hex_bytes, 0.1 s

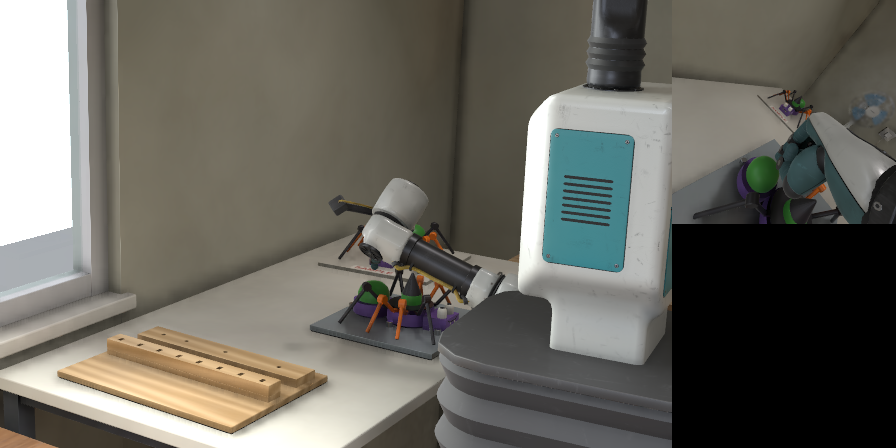R 92 558 1934, -8 94 33, 3 -33 94, 0, tips 23 45 81, 18 48 124, 6 44 75, -10 40 67, -22 38 61. Base. Camera 663, 1 24 97, 100 -3 0

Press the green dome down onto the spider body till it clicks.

7FC7E781E800800800FFF800800800800800800800800800800800800800800800800800800
